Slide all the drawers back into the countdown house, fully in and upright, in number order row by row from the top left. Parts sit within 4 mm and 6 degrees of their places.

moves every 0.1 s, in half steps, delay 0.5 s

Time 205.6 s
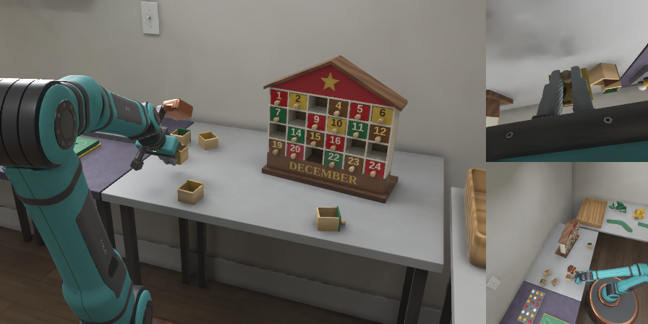C525 R454651568521577561406499534012

R623480462501510498500
R627480459499508497500
R631480458499508497500
R638480456
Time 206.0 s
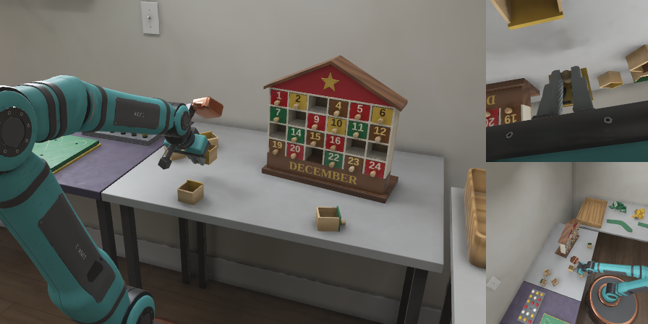C525 R473648562524577559408499539012

R640482455501506498500
R645482454
R645482454503504499500
R645482454503504499500
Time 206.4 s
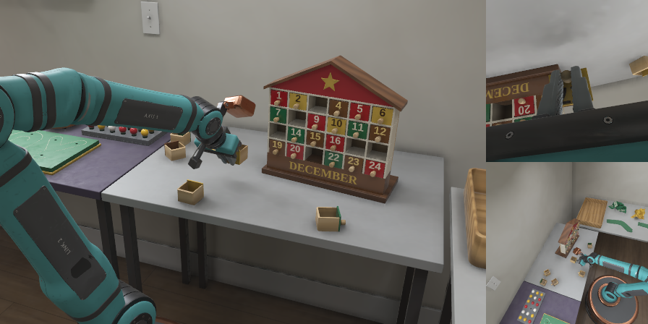C525 R495644555528576558410499544012

R645482454503504497500
R644482456
R639484458503500497500
R627486463
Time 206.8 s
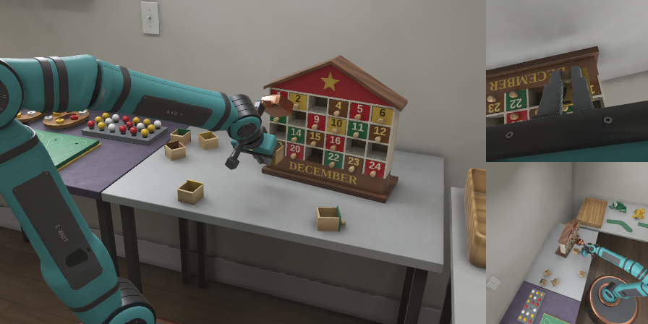C525 R520640547530576558411500546012

R599490473503500497500
R567492481
R532494491
hold
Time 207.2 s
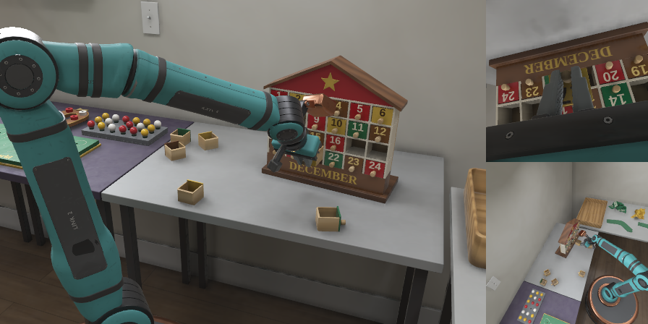C525 R546637539531574559412499547012

hold
hold
hold
hold
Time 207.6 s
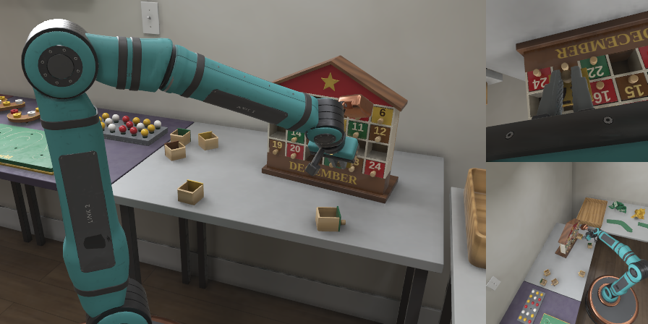C525 R566635534532573560412500547012

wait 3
R506496514
R514496530
R520496544
R523498547503500499500
R521498547513500494500
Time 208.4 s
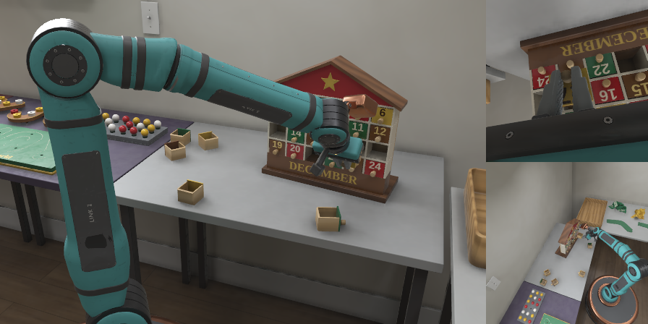C525 R567635533532573560412500547012

R522496543523500488500
R519496540528500486500
R519496538526500485500
R515498532523500488500
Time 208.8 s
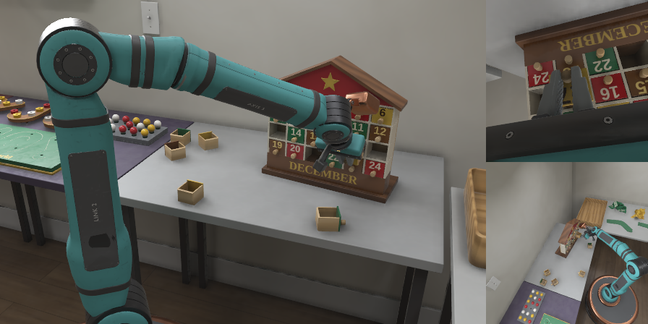C525 R570635539532573560412500547012

R513496525518500491500
R507496517513500494500
R505496512508500494500
R501496509506500496500
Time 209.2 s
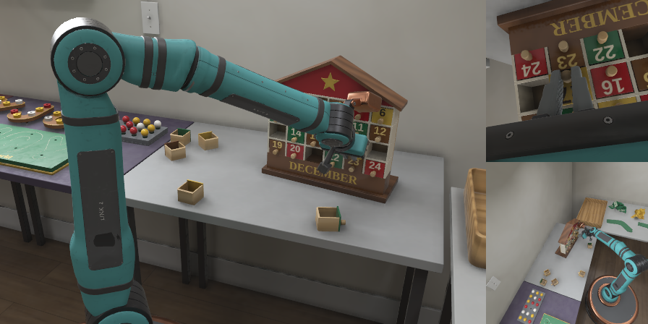C525 R574635547537563569412500547013

R501498504503500499517
hold
R497498501
hold
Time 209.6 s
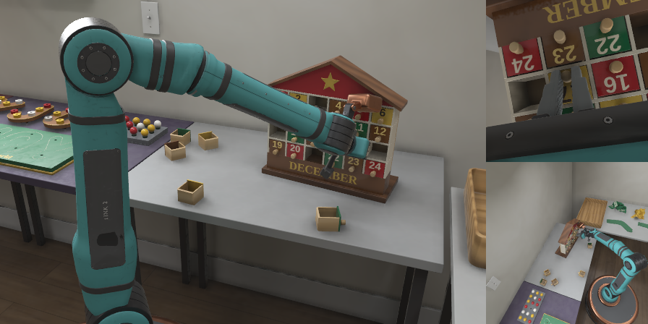C525 R577635551540553575412500547013

R496496499
hold
hold
R485492481
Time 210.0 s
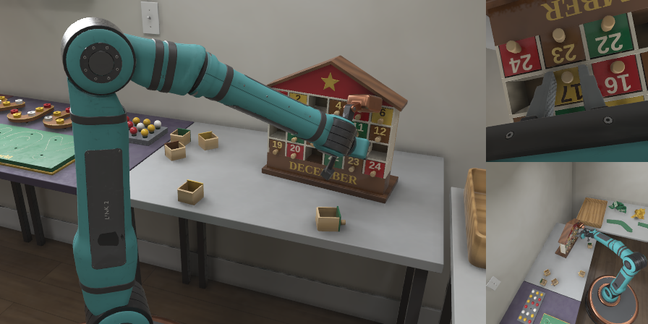C525 R578635552540552575412500547030

R467486466498504499500
R436474463493510502500
R411466478487516506500
R400464497484522510500
R401464513484524510537
R409468523486524510500
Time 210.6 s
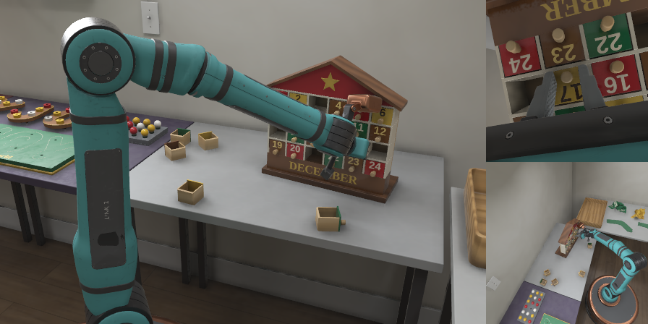C525 R576635551540552575412500547030

R414472527488522511500
R420474527491522510500
R424478526491522508500
R424480528491524508500
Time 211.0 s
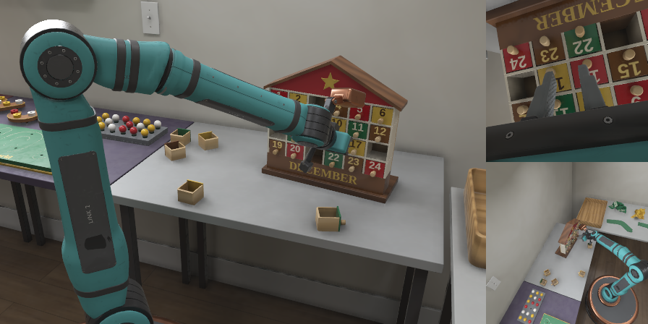C525 R563630547545558568416500555030

R423482532493526508500
R423484538494528506500
R421488542496530507500
R420492548496534505500
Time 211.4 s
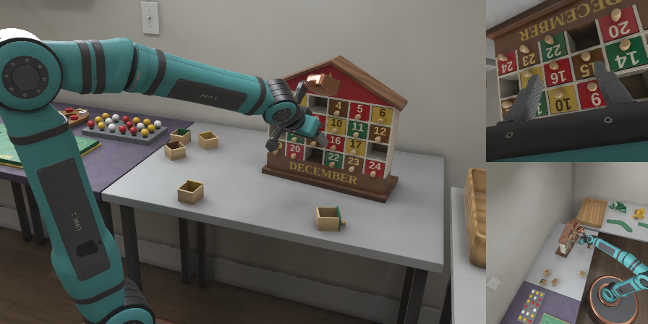C525 R547625552550566557425500566067

R418494554498538506500
R417500564498544506500
R416506574498548506500
R417512583498552506500
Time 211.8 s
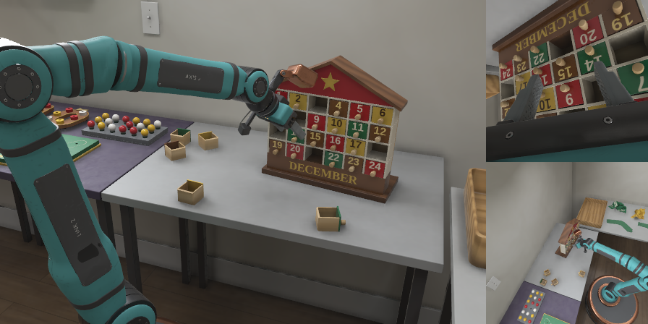C525 R532622559556571543438500579067

R414518592498558506500
R414526598499562508500
R416536605500564506500
R422542607500566506500
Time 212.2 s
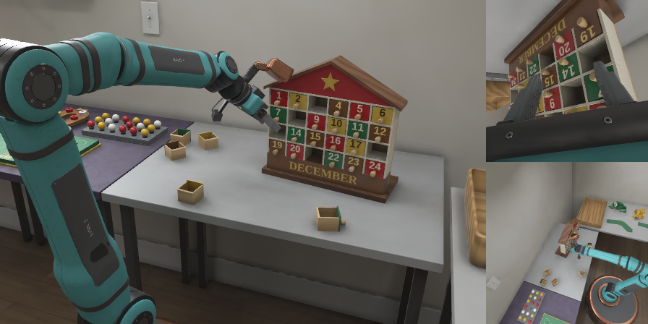C525 R517622570562574527460500592067

R425548608500566506500
R427552609500566506500
R429554610501566504500
R431556610501568504500
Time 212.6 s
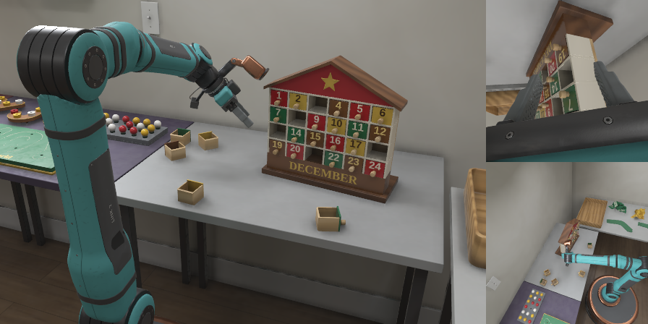C525 R501625587565576504495499600067

R433558611501568504500
R436560610501566504500
R436558608501564504500
R444552596501558504500
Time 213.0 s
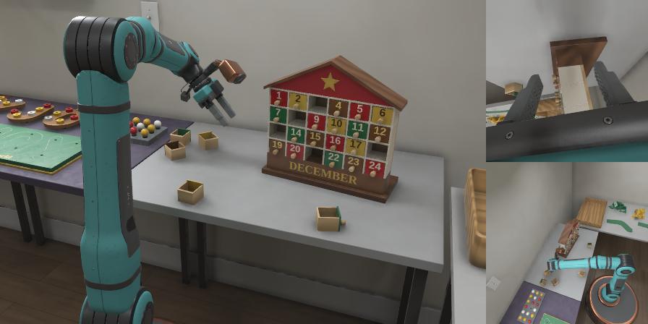C525 R487633607560577478536499593067

R457540575501546504500
R474526548501532504500
R488512524
hold
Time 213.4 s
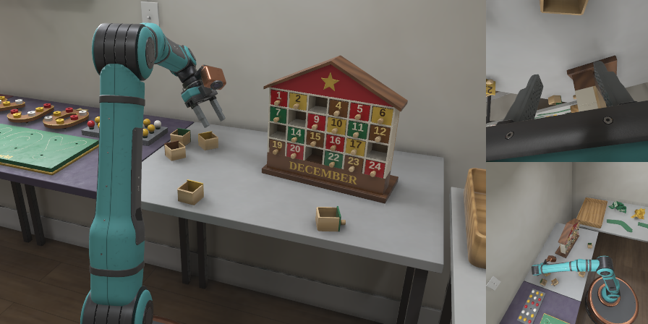C525 R476642625547578459567499574067

hold
hold
R501498498500500500500
R501500498
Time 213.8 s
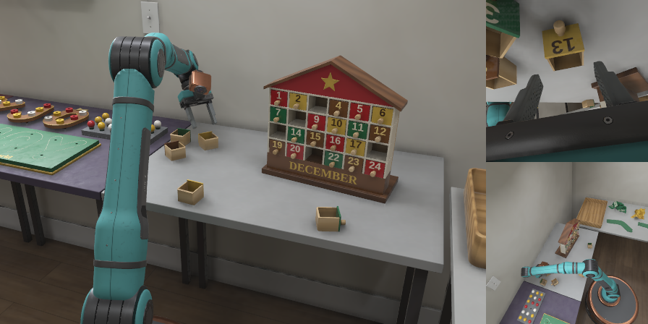C525 R467651641531578446587499550067

R505510491
R509524484
R514536477500502500500
R515540473
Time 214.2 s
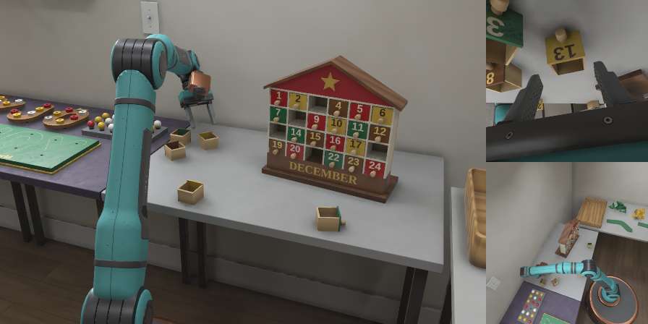C525 R467651641530579446587500549067

R514538475
R511530478
R507520483
R504512489
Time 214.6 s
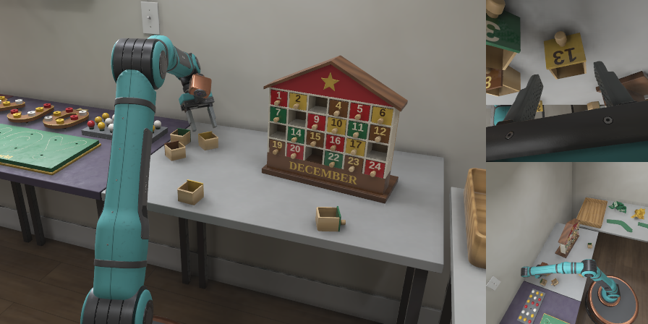C525 R468654640530579446587500549067

hold
R501502496
hold
R501498498502500501480
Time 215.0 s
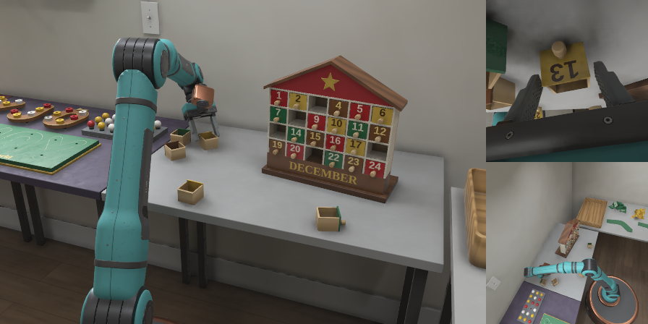C525 R470661636530579446588500548067

hold
R501496498
R501496498500500500500
hold
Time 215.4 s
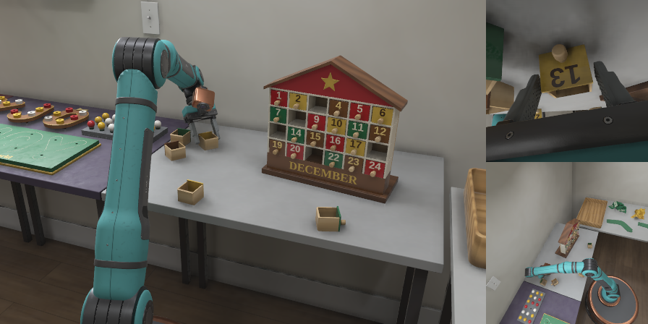C525 R470663635530579446588500548067

R501496498500500500495
hold
hold
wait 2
R503498497
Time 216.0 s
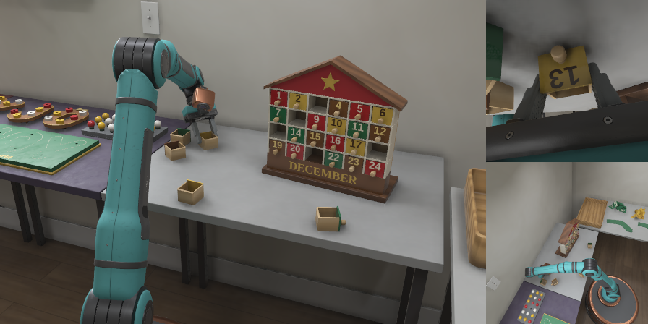C525 R470663635529579446588500548052

hold
hold
R501496496
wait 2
R501478496
R502462492500496500500
R511456480500484500500
R519464466500470500500
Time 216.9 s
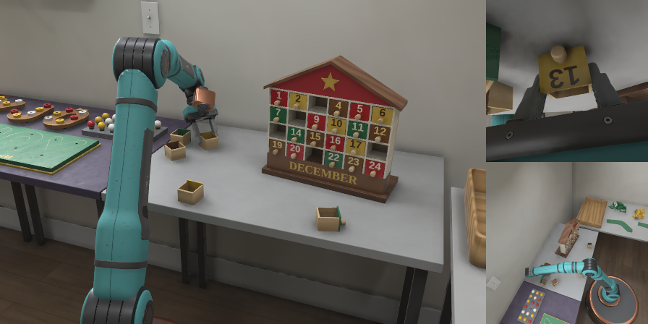C525 R471663635529579446588500548052

R529476448500452500500
R537486436500440500500
R542494427501432498500
R545498426501430498500
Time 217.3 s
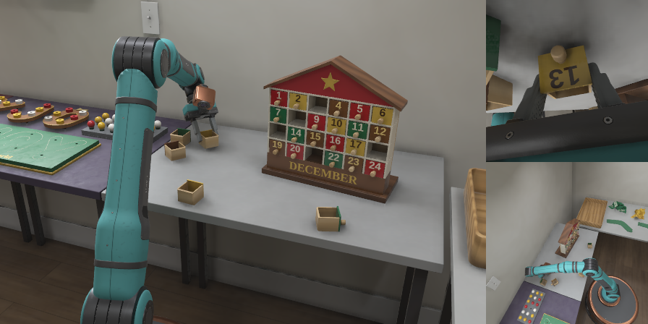C525 R471659634530579447587500549052

R541500429501434498500
R537504436500440500500
R528516450502454501500
R519528466502468501500
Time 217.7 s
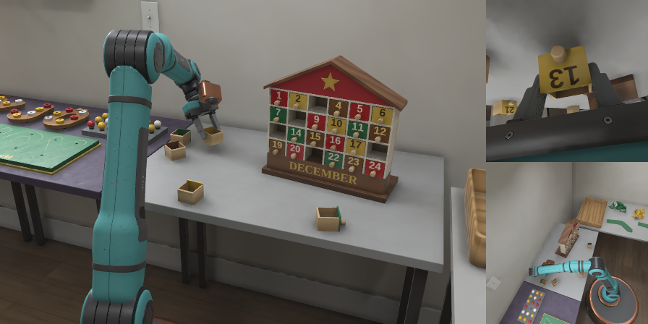C525 R476655626542579456572501569052

R510534482500482500500
R505530491500492500515
R501516496
hold
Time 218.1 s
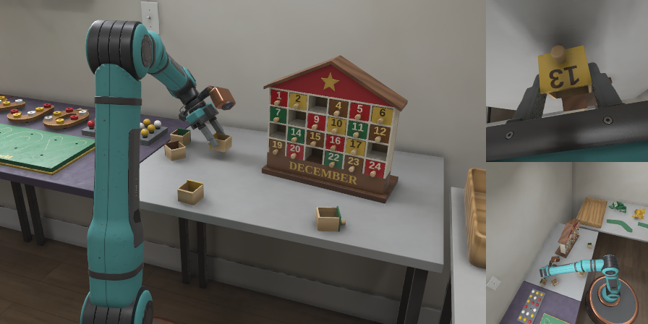C525 R484656613558579479534500594052

hold
hold
hold
R494480500
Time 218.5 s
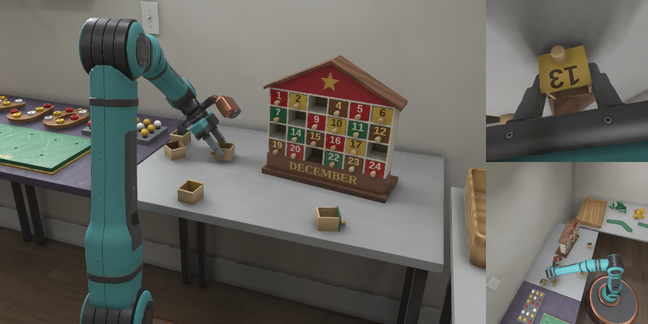C525 R486662610560579486523500597057

R487458500
R479426502
R474410502501500498500
R473416504
R473440504499500497463
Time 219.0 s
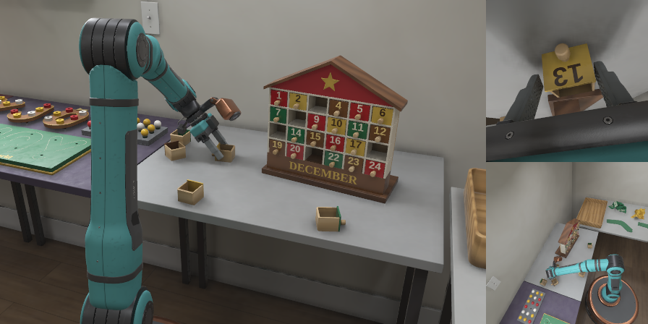C525 R486662610560579486523500597067

R471480505497500495500
R462514507498500493500
R460532508
R466532508499500496500
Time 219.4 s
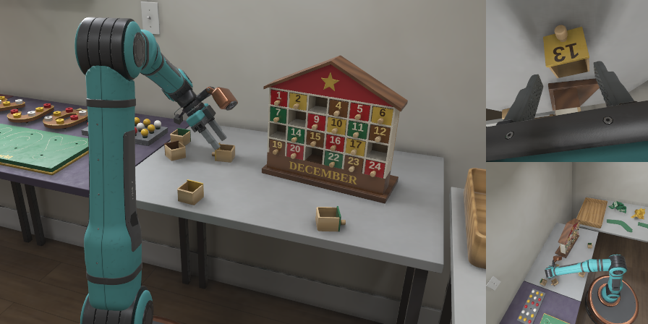C525 R482652610560579486523500597067

R480520504
hold
R499498497
hold
